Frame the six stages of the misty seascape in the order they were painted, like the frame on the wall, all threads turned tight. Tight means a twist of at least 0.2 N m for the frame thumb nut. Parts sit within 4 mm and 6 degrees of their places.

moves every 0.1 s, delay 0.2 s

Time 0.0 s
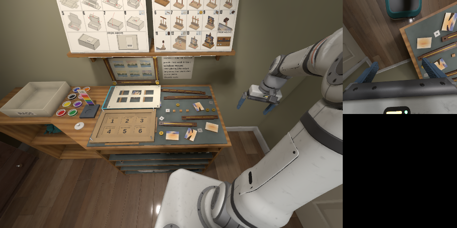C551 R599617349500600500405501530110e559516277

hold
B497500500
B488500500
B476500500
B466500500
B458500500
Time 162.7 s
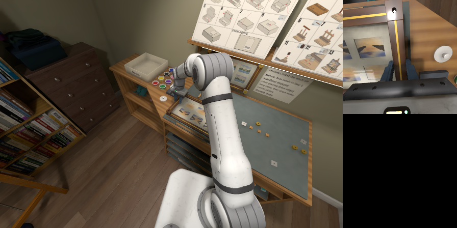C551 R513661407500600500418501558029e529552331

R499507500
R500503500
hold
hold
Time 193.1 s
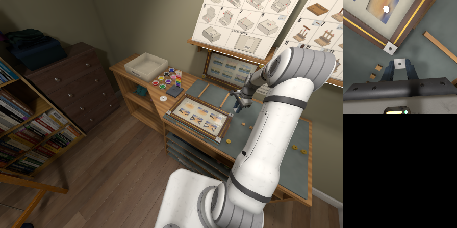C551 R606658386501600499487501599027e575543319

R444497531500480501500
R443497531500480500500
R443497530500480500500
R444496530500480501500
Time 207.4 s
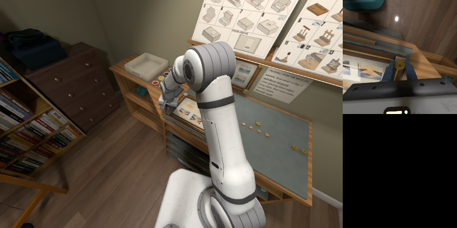C551 R497661384501600507407498535024e521540317

R500499500500554505500
R500499500501554505500
R500499500501554504500
R500499500500555504500
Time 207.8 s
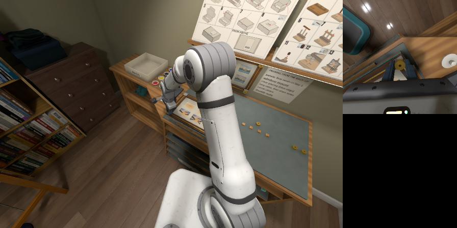C551 R497661384500600507463494593025e521540317

R500499500500555505500
R500499500501554504500
R500499500500550503500
R500499500500532502500
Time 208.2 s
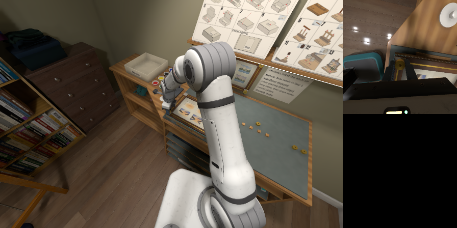C551 R497661384499600507543494590025e522540317

hold
hold
hold
R500500500500500500510
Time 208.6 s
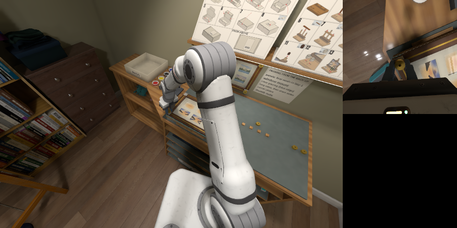C551 R497661384500600507580496559024e522540317

R500500500500500500506
hold
hold
R500500500500487499500
R500499500501464497500
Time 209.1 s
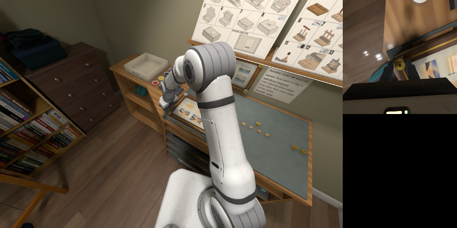C551 R497662385500600507580496559030e522540317

R500499500501447496500
R500500499500442496500
R500500500500442495500
R500500500500442495500
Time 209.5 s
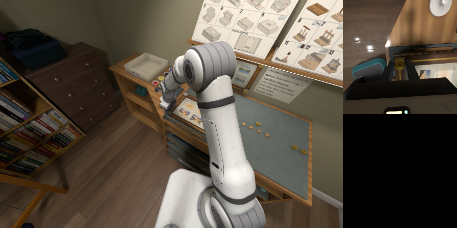C551 R497661385500600508545493589030e522540317

R500500500500442496500
R500500500500441496500
R501500500500441496500
R500500499500442495500
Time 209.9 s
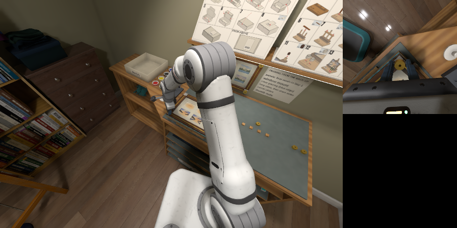C551 R497661385500600507459493591030e522540317

R500499500501442495500
R500499500500442496500
R500500500500442496500
R500500500500442496500
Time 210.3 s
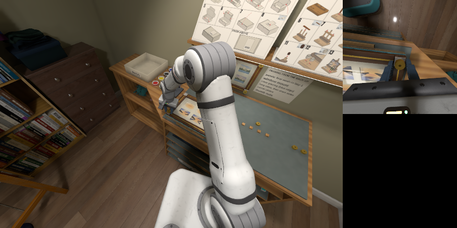C551 R497661385500600508403498526030e521540317

R500500500500441495500
R500500500501441495500
R500500499501442496500
R500499499500442496500
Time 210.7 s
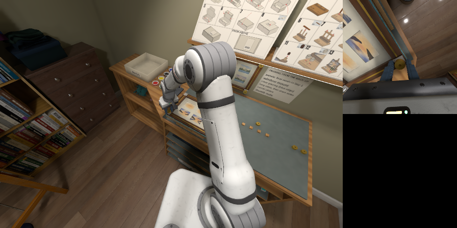C551 R497661385500600507419504442030e522540317

R500499500500442495500
R500500501500442495500
R500500500500441496500
R500500500500441496500
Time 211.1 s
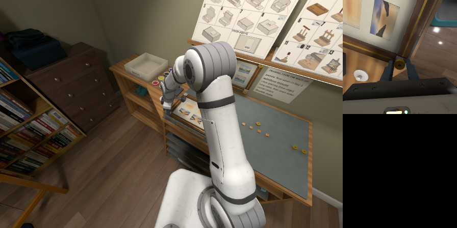C551 R497661384500600507493507400030e521540317

R500500500501442496500
R500500500501442496500
R500499499501442495500
R500499500500442495500
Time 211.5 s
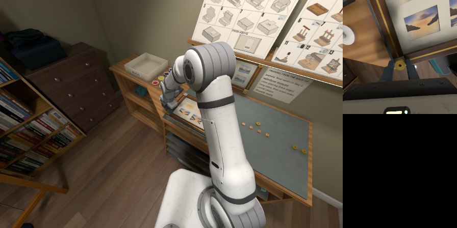C551 R497662385500600507573505432030e522540317

R500500500500455497485
R500500500500478499500
hold
R500500500
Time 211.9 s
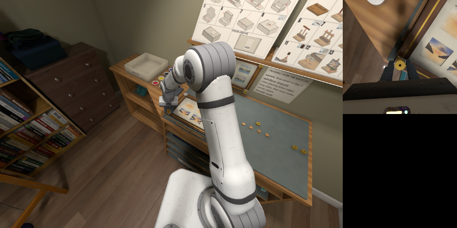C551 R497661385500600507600499506030e522540317

hold
hold
R500500500500513501500
R500500500500536502500
R500500500500553504500
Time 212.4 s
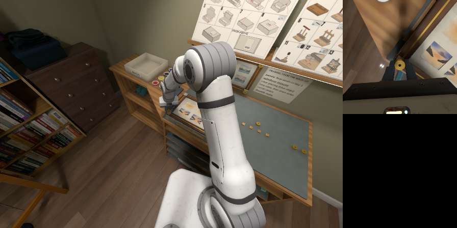C551 R497661385500600507599499511024e522540317

R500500500500558505500
R500500500500558506500
R500500500500558505500
R500500500501559505500
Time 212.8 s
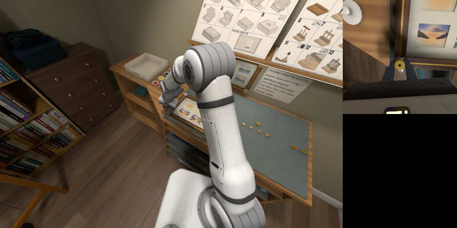C551 R497661384501600507584503445024e521540317

R500500500501559505500
R500500500501558505500
R500500500500558505500
R500500500500558504500
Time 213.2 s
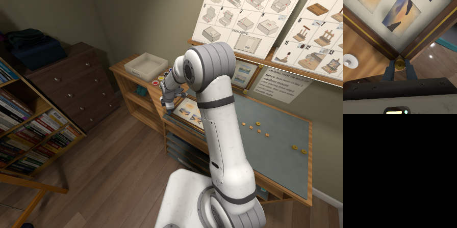C551 R497662384500600507510507401025e521540317

R500500500500559504500
R500499500500559504500
R500499500500558505500
R500500500500558505500
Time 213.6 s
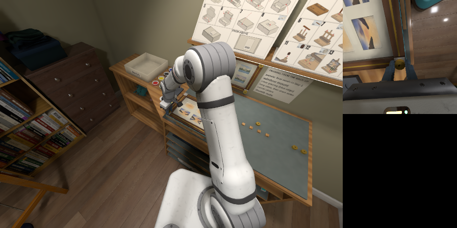C551 R497662384500600507429505429024e521540317

R500500500500559505500
R500500500500559505500
R500499500500558505500
R500499500500558505500
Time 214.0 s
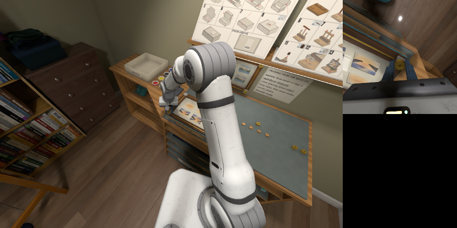C551 R497662384501600508401500510024e521540317

R500499500500558505500
R500499500501559506500
R500500500501559506500
R500500500501558505500
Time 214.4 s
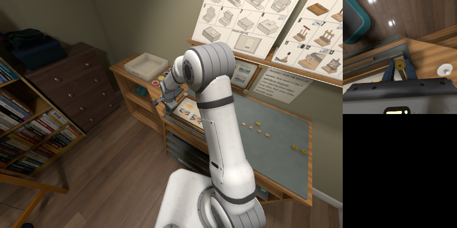C551 R497662384501600507444495583024e521540317

R500500500501558504500
R500500500501558504500
R500500500500559504500
R500500500500546504500
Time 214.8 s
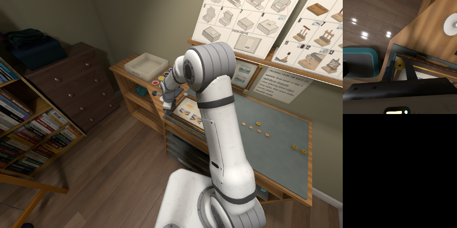C551 R497662384500600507530493595025e521540317

R500499500500522502500
hold
hold
R500499500501500500510
